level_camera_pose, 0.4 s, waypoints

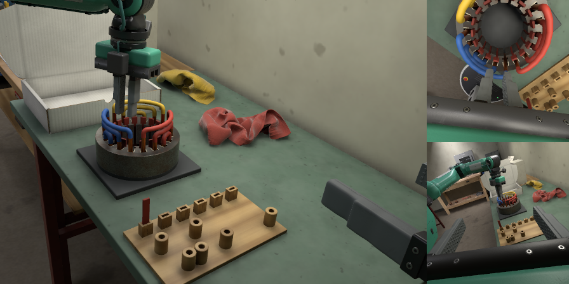R 159 179 272, -51 7 86, 86 12 50, 110. L -137 345 727, -3 100 -9, 94 0 -35, 16. Camera 496, 4 48 87, 100 -9 0
R540545318449507586586512550110 L466586432497600491594500465016

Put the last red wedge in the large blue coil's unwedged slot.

L472583413500600491600500507023
